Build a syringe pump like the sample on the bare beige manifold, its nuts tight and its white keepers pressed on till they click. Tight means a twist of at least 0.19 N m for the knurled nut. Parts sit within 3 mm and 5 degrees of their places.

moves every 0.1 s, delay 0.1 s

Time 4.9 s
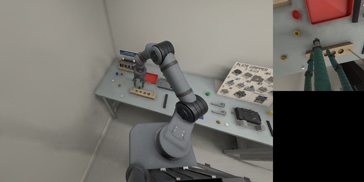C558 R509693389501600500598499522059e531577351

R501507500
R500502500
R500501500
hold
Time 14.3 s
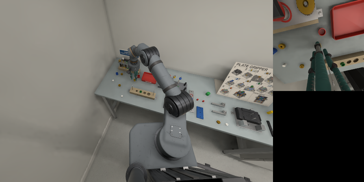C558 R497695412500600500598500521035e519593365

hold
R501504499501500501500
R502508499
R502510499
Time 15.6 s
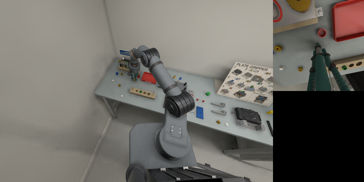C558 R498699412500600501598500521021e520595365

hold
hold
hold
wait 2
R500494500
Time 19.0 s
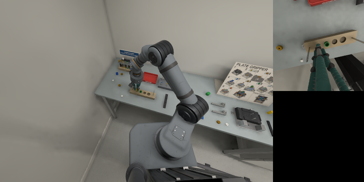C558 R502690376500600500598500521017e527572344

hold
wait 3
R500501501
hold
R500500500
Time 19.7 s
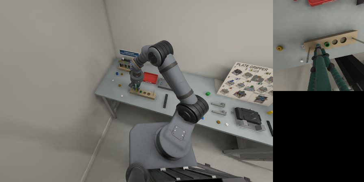C558 R503690376500600500598500521017e527573344

hold
hold
hold
R500502500
R500503500
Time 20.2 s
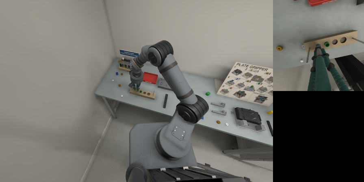C558 R502690376500600500598500521017e527573344

R500503500
R500503500
R500503500
R500504500
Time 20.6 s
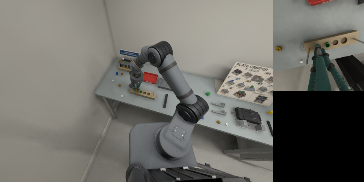C558 R502692376500600500598500521017e526574344

R500504500
R500505500500500499500
hold
hold
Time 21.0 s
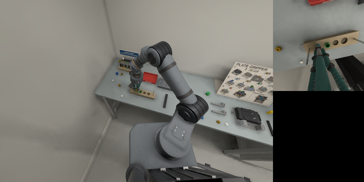C557 R502692377500600500598500521017e526574345

R500501500
R500497500
R500493500
R500491499
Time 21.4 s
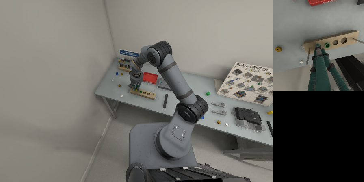C558 R503691376501600500598499521017e526573344

hold
hold
hold
R500501501
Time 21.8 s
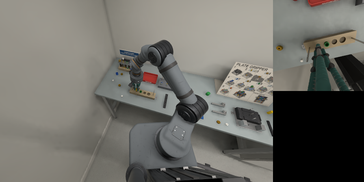C558 R503689376501600500598499521017e526572344

R500501500
hold
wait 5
R500502500
R500504501499500501500
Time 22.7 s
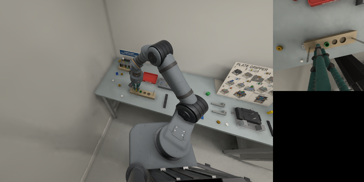C558 R503690376501600500598499521017e526573344

R500504501
R500503500
R500503500
R500504500
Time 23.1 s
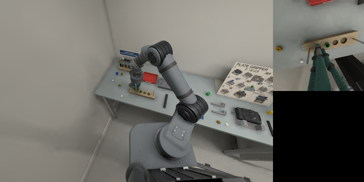C558 R502691376500600499598500521017e526574345

R500504500
R500504500
hold
hold
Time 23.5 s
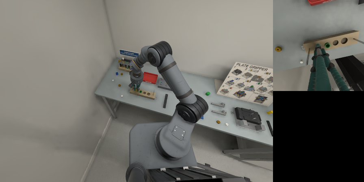C557 R502692377499600499598501521017e526574346

R501500500
R501496500
R500492500
R500491499
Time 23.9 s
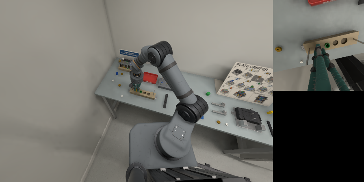C558 R503691376500600499598501521017e527573344

R500495500
hold
hold
R500501500
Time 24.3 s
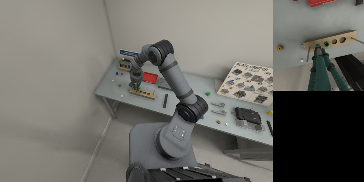C558 R503689376500600499598501521017e527572344

hold
hold
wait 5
R500503500501501500500
R500506500502501499500
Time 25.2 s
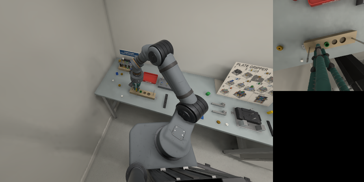C558 R503690376500600500598500521017e527572344

R500505500
R499503500
R500503500
R500504501
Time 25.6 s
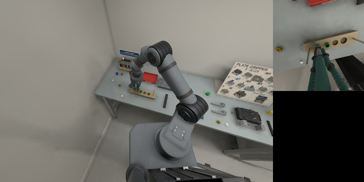C558 R503692376501600501598499520017e526573344

R500504500
R500504500
hold
hold
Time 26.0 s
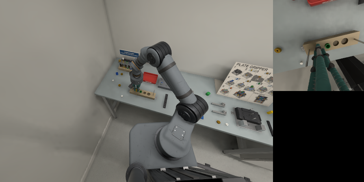C558 R503693376501600501598499520017e525575345

hold
R500502500
R500504500
R500504500
R500503500500500500514
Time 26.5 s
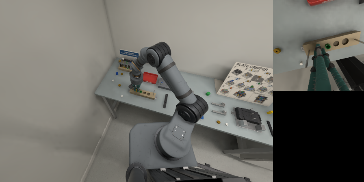C558 R503694376501600501598499520017e525575345

R500502500500500500508
hold
hold
hold
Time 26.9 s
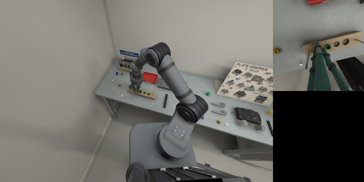C558 R503695376501600501598499520025e525576346

hold
R500494500
R500487500
R500480500
R500474500500501500500
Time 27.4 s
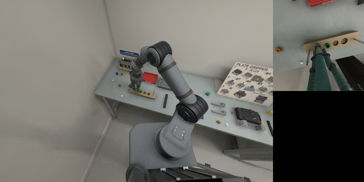C558 R503690376501600501598499520025e526572344

R500464501500502500500
R500456502500503500500
R501451504499503500500
R502450506499503500500
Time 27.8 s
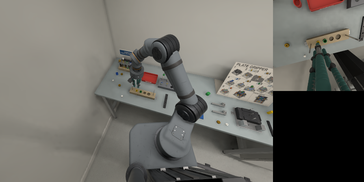C558 R503671378500600501599500517025e531561339

R501450510499503499500
R501451513499503499519
R502453519499503500500
R503457526500503500500
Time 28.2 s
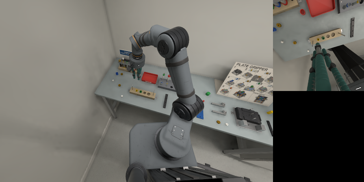C558 R504649383500600501599500512032e534554337

R504468532500503499500
R504479534500503499500
R503490529
R503498524500501499500
